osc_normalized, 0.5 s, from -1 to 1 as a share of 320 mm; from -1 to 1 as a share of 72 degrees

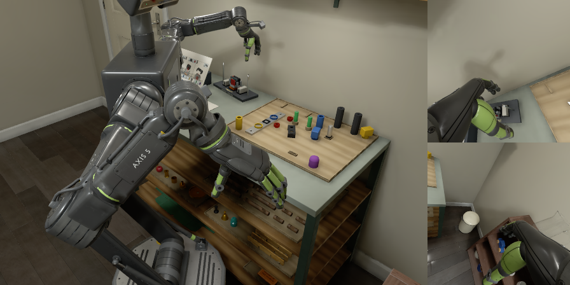R 308 -457 362, 1 -1 -100, 100 0 1, 96, tips 15 -12 123, 21 106 124, 4 106 125, -13 107 122, -28 104 102. L 349 629 261, 1 -1 -100, -49 -87 0, 86, tips 15 4 124, 24 -97 125, 7 -97 125, -10 -40 66, -21 -39 59. Base. Camera 285 -948 801, -7 83 -55, 100 7 -1

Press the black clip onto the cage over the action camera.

[0.021, -0.017, -0.012, 0.003, 0.005, 0.000, -1.00, 0.000, 0.000, 0.000, 0.000, 0.000, 0.000, 0.000, 0.000, 0.000, 0.000, 0.000, 0.000, 0.000, 0.000, 0.000, 0.020, -0.017, 0.002, 0.005, 0.008, -0.002, -0.79, 0.000, 0.000, 0.000, 0.000, 0.000, 0.000, 0.000, 0.000, 0.000, 0.000, 0.000, 0.000, 0.000, 0.000, 0.000, 0.175, -0.166, -0.157]
